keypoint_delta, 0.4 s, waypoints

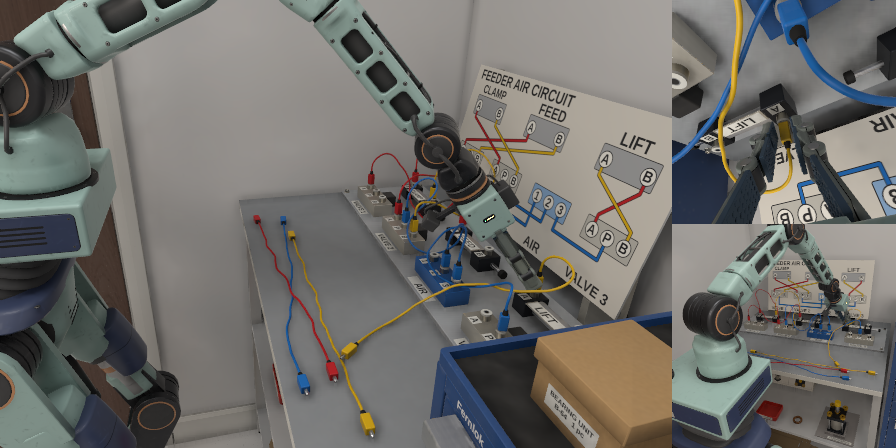R 322 424 720, 61 79 0, -1 1 100, 20. Base. Camera 504, 1 43 90, 100 -2 0

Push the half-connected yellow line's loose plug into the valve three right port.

R467364485426542519408540517 B500500500
